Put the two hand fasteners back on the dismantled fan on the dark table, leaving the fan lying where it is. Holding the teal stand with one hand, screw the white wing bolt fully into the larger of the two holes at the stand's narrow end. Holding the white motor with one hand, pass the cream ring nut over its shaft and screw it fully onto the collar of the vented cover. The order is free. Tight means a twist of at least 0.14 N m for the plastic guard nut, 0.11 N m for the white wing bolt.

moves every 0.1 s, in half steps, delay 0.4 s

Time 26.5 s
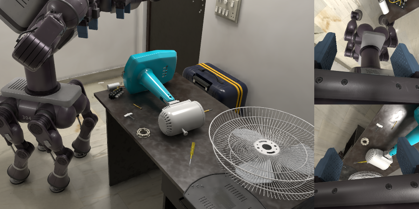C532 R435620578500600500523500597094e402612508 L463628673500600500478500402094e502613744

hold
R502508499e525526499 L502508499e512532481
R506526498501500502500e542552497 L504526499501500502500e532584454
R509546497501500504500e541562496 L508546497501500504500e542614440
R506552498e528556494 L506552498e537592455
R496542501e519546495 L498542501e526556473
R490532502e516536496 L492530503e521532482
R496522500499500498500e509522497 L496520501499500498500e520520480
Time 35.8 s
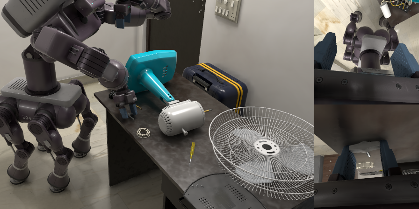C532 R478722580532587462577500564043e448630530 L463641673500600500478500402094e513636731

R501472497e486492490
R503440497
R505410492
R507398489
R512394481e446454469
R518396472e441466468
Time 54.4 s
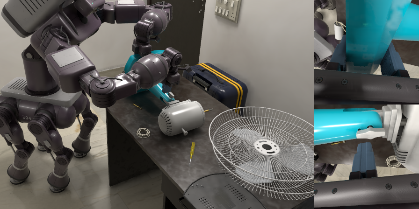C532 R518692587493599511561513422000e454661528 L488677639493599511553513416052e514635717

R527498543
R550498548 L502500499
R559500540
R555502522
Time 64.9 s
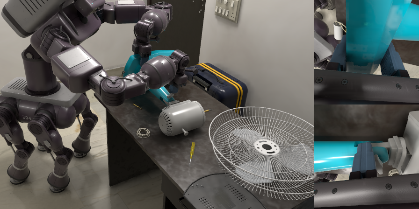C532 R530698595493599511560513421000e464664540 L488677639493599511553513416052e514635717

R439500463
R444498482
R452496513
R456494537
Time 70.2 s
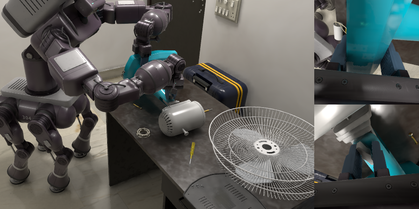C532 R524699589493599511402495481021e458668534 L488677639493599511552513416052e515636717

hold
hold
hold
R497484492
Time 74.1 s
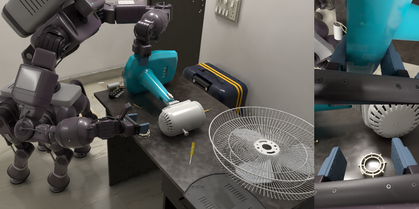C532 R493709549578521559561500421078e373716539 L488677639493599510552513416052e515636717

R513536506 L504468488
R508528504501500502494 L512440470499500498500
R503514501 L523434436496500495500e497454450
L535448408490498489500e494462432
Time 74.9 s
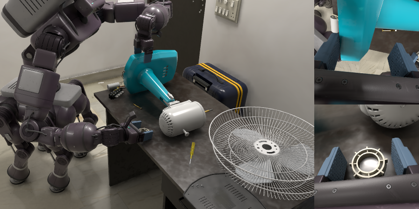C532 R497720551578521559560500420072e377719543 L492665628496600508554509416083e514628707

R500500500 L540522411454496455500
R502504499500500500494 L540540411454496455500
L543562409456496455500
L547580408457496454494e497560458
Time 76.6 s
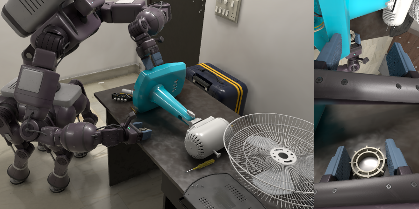C532 R497720551578521559560500420060e377719544 L506659591545580459545440434078e512628691

L501510502
L495492510
L485470523
L468458546505506502500
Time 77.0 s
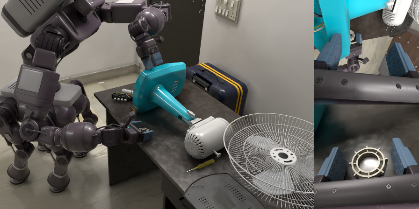C532 R497720551578521559560500420078e377719544 L506659591545579459545440434077e511628691

R500498500 L452464567512516504500
R504482500 L447486575517524506500
R509458501 L448502572520528508500
R513430501499500503500 L449516565522532509500
R518414504 L454524560522532509500
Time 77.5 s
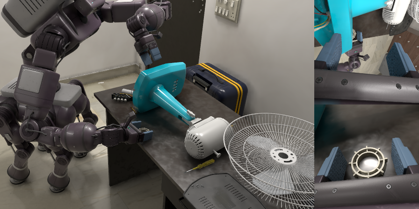C532 R497720551578521559560500420078e377719544 L501653597543581460544442431078e512624697

R520406508491498512500e532448437 L458530554522532509500e502502529
R517408513485496523500 L461534551522532509494
R516416515481496528500 L463536545522532509500
R515428518479496531516 L466542542522532509500
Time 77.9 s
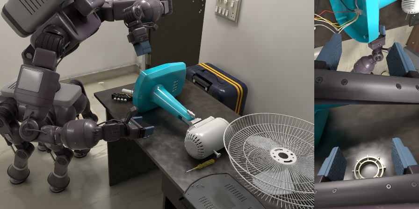C532 R498712551578522559560500420078e378716539 L492653609533587463532453418078e513623704

R513436519478496532500 L470546539522532507500
R510440522478496532500 L471550536522530507494
R508444523478496532500 L472554534522530507500
R508446523478496534500e569410468 L474560529522532509494
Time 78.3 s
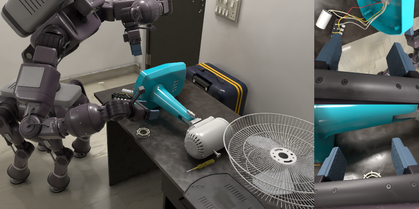C532 R502693553573537557561501421078e386702524 L483659620520593471514468406078e513624709

R507448525478496534500 L477570525522532507500
R506450528479496531500 L479578523522530507494e502536489
R504454528479494531500 L483590517517526506500e501544487
R505454530478496532500 L487596511513520506494
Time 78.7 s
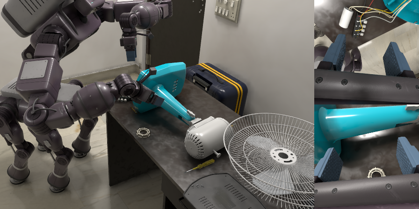C532 R505680558561561551563503422094e398681512 L477669627510598482493483402066e514629711

R503454537478496532500 L492598507508512504500
R502454540478496532500 L496590501
R500458547479496531500 L499576498
R498462554479494531500e596468541 L499560498
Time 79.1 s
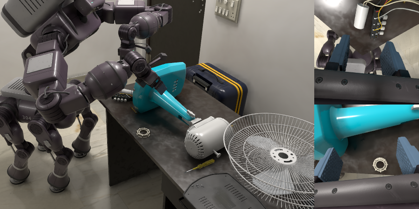C532 R506668564540582541564506424094e418662509 L472688632502600497471498404048e514640708

R496468565478494532500e591454543 L500536500
R493474573477496530500e585442546 L500514500500500500497
R488490579480496527500e572446544 L500502500500500500497
R483512576484498525500e560456542
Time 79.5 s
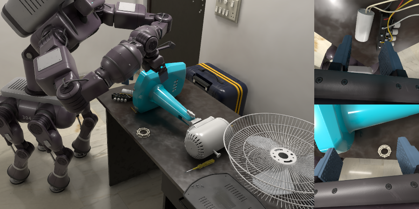C532 R507660572522593529564509424094e433656514 L472704632501600500468500405048e514649707

R484528561489498517500e535468526
R486534543e514480510
R491524521e500490500
R496512508
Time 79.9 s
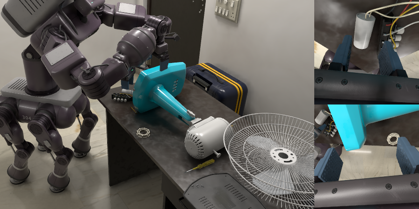C532 R505655586500599514565511425094e450646523 L472709632501600500468500405046e513652707

hold
hold
R503524497 L498518505500498500496
R502548493 L493536511501496502500
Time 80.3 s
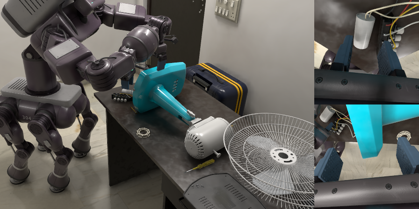C532 R503661596493599509565511425094e455641526 L472709632501600500468500405045e513652707

R500564494501500502500 L493548511
R499562498 L496548508
R499554503 L498544505e496520501
R499544503 L499536503
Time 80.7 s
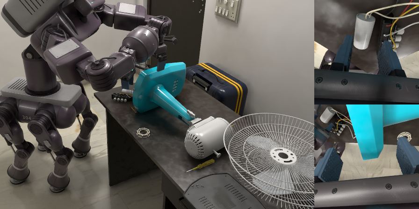C532 R503664596493599509565511425094e454643526 L471711633501600500469500405045e513654708

R499528503 L500522500
hold
hold
R499500498500500500493 L500502500501500502493
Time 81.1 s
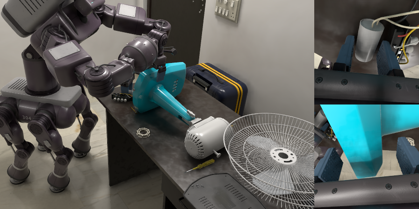C532 R503676596492599509565512425094e453648525 L471721635500600500470500405041e512659708

hold
hold
hold
L500500500500500500493
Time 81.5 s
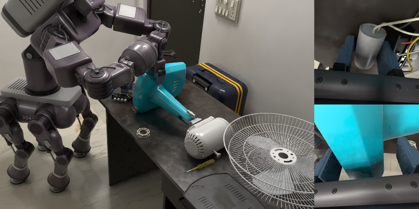C532 R502678596493599509565512425094e452649525 L471722635501600500470500405041e512660708

L500500500500500500493
hold
R500498500500500500493
L500500500500500500493
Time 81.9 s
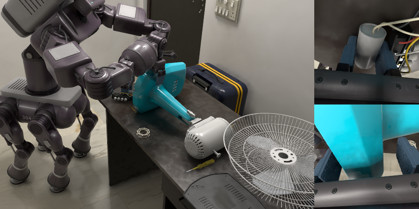C532 R502679596492599509565512425094e452649525 L471723635500600500469500405032e512660709

R500500500500500500493 L500500500500500500504
hold
R500502500500500500493
hold
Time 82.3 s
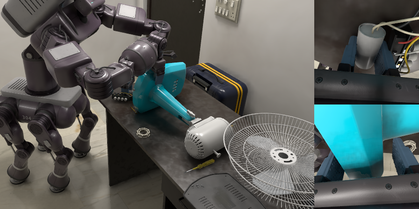C532 R502678596493599509565512425080e452649525 L471723635500600500469500405031e512660709

R500500500500500500493
hold
R500500500500500500493
R500500500
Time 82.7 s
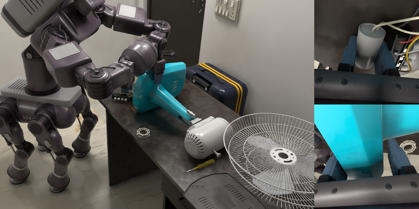C532 R502678596493599509565512425066e452649525 L470722635500600500469500405031e512660709

R500500500500500500493
hold
R500500500500500500500
hold
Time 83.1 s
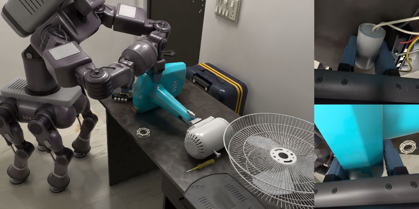C532 R502678596493599509565512425052e452649525 L471723635500600500469500405031e512660709

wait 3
R500500511500502500500 L500492500500498500500
R499500520 L498484501
R497500531501504502500 L493482505500492500500
R494500536501504502500 L488486509500484500500
R492500543501506502500 L483492511500478500500
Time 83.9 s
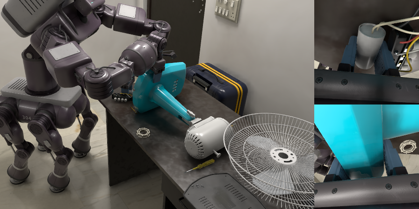C532 R502678596493599509564512424052e453649525 L470722635500600500470500405031e512660709

R493500545501506502500 L480496514500474500500
R493500545501506502500e525500523 L476500515500472500500
R492500548501506502500 L474500516500470500500
R491500550501506502500 L472500517500468500500
